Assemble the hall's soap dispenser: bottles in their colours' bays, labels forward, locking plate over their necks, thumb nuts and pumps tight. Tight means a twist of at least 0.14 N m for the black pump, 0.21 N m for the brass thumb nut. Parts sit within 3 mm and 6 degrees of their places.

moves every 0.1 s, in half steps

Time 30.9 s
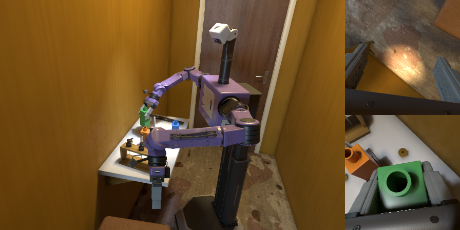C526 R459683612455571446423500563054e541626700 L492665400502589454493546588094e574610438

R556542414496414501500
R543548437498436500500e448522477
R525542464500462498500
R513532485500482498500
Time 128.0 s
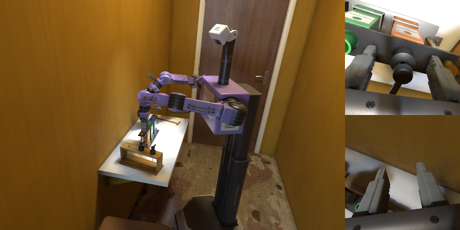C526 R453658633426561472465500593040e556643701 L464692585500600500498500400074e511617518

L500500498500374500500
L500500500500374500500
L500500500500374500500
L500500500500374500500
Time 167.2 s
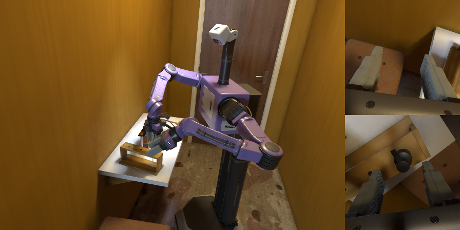C526 R481682525499600501572501431056e499602604 L480658472421562503505500600056e600637439

hold
hold
R500510500500504500500
R500524500500510500500
R500546500500514500500
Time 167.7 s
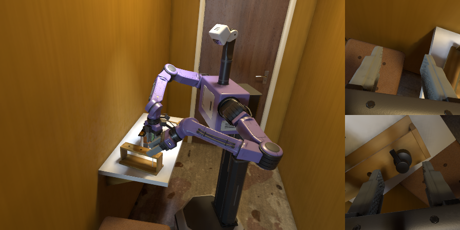C526 R481683525499600500571501429056e499603603 L480658472421562503505500600056e600637439

R500560500500514500500
R500562502500512500500
R500556500
R500540500500504500500
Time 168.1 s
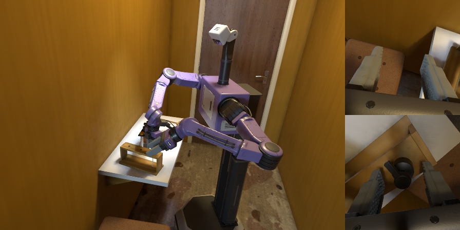C526 R481694525499600501565501424056e498609602 L480658472421562503505500600056e600637439

R500526500
R500512500
hold
hold
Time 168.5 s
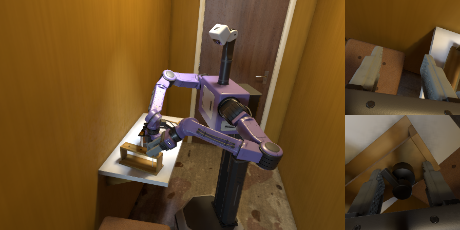C526 R481698525500600501565501424056e498612601 L480658472421562503505500600056e600637439

R500500502498500500460
R500500502498500500460
R500500500500500500460
R500500500500500500490
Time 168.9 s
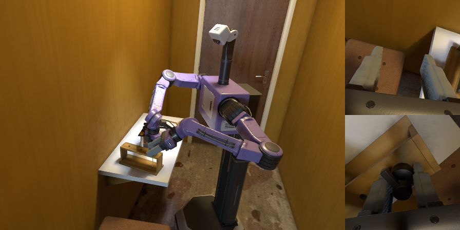C526 R481698525499600500565500424032e498612601 L480658472421562503505500600056e600637439

R500500500500500500490
R500500500500500500490
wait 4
R500488500
R500474500
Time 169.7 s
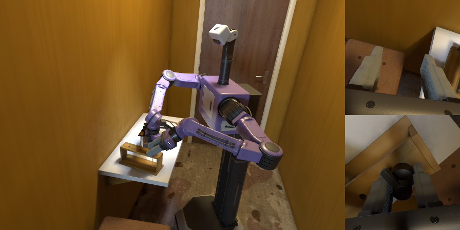C526 R481698525499600500565501424032e498611601 L480658472421562503505500600056e600637439

R500448500
R502428502
R500412502
R500404502
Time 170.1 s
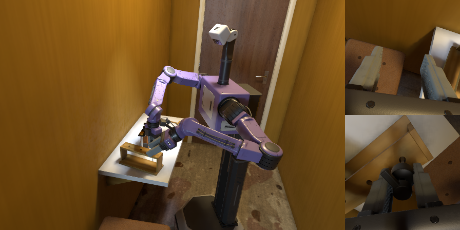C526 R481686525499600500565500424032e498605603 L480658472421562503505500600056e600637439

R499400504
R500400508500504500500
R498404527500512500500
R497408550500522500500e511442551
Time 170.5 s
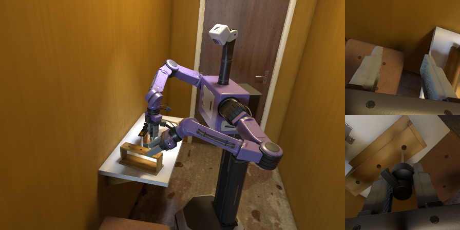C526 R481667527499600500562500422032e500596607 L480658472421562503505500600056e600637439

R496414581502534498500e511438577
R493420604502544498500
R492428621502550498500
R492436629502554498500
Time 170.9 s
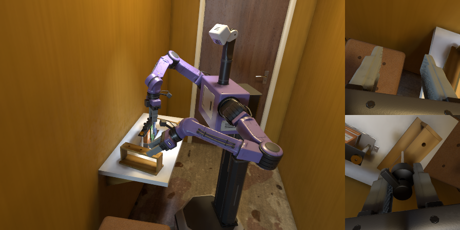C526 R480652544499600500541500409032e502585624 L480658472421562504505500600056e600637439

R492454637502556500500
R490470646502556500500
R490486648502556500500
R490496648502554498500
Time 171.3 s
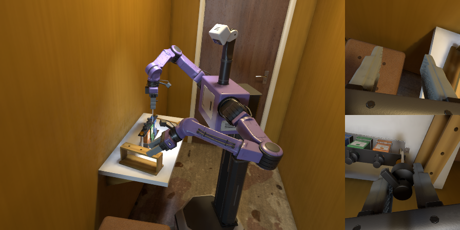C526 R477645569499600500507500400032e507581648 L480658472421562504505500600056e600637439

R492506645502554498500
R491514643502552500500
R490526640502552500500
R489538636502552500500
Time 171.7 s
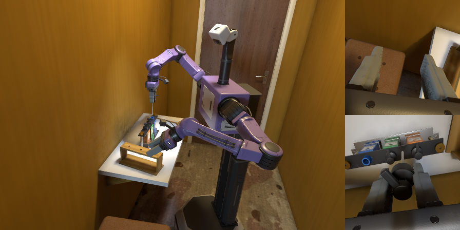C526 R475647595500600499474499403032e516585669 L480658472421562504505500600056e600637439

R491550631502552500500
R493558625502550500500
R494560602502540500500
R496558575502530500500
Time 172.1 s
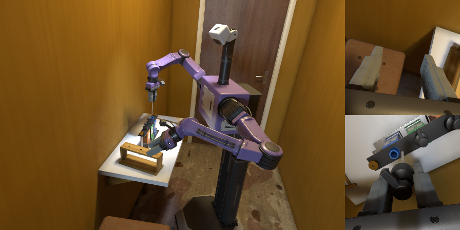C526 R474656618500600499446499416032e524595684 L480658472421562503505500600056e600637439

R497546542502518500500
R498532519
R499518504
hold
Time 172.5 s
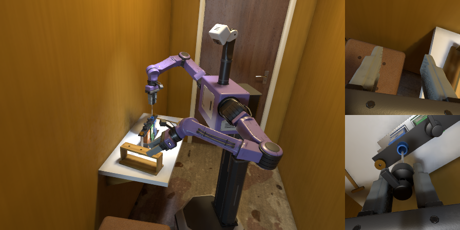C526 R473663623500600500440500420032e526598688 L480658472421562503505500600056e600637439

hold
hold
R500508500
R500518500500498500500
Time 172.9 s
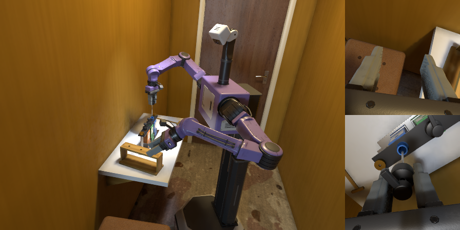C526 R473664623500600500440500420032e526599687 L480658472421562503505500600056e600637439

R500540500
R500558502
R500576502498498500500
R500582500
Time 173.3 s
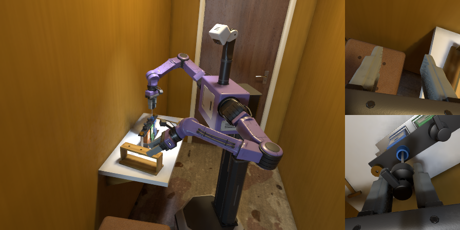C526 R473673623500600500441500419032e524601688 L480658472421562503505500600056e600637439

R502578500
R502566500
R500546500
R500530500
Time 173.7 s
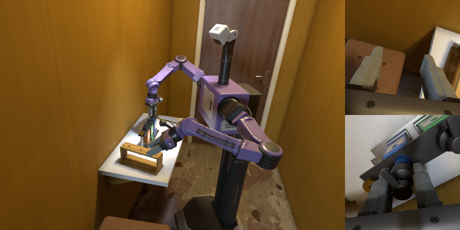C526 R473686623500600500441500419032e521605687 L480658472421562503505500600056e600637439

hold
R500506500
hold
hold
